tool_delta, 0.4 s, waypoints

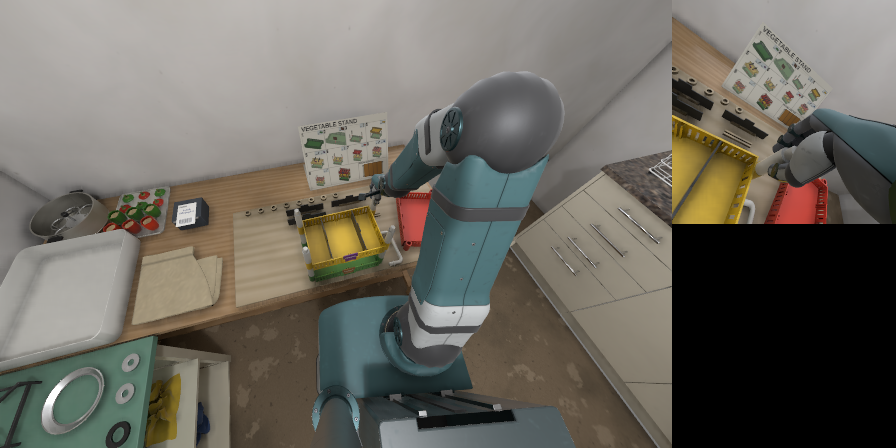R 139 650 518, 0 100 0, -2 0 100, 16, tips 15 31 125, 24 61 126, 6 62 125. Base. Head -4 58. Camera 895, 0 84 54, 100 0 0

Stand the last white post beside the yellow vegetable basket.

R500500500500500500508t500497500i500506500m500504500 B500500500
